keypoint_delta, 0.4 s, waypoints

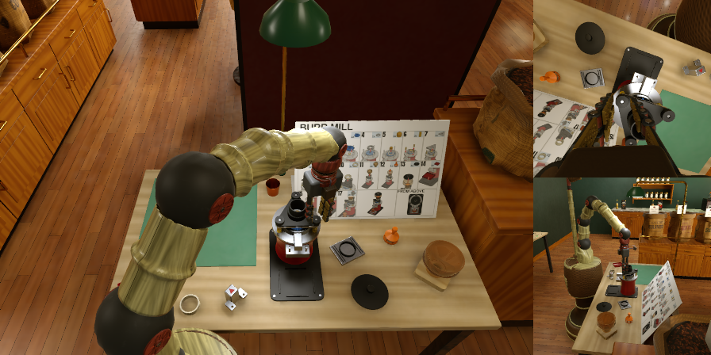R 135 840 606, 0 100 -1, -93 -1 -37, 33. Base. Camera 1084, -1 75 67, 100 1 0

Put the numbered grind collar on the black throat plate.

R500443501500500499500500499
